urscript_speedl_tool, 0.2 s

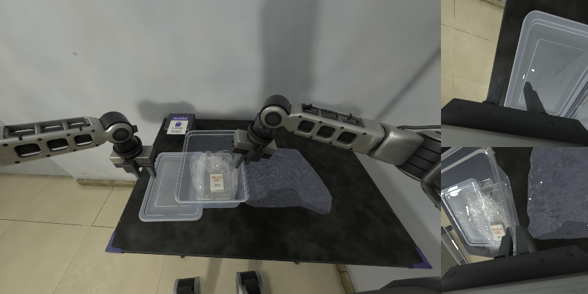R 62 415 300, -29 96 0, 96 29 2, 7. L -251 464 294, 0 100 0, 100 0 2, 40. Base. Head -5 48. Camera 525, 0 74 67, 100 0 0

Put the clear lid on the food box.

speedl(in_tool([0.000, 0.000, 0.000, 0.00, 0.00, 0.00]), a=5) # right
rq_move(255) # right
speedl(in_tool([0.008, -0.002, 0.071, 0.00, 0.00, 0.00]), a=5) # left
rq_move(161) # left
set_base([0.000, 0.000, 0.00])
set_head([0.00, 0.00])
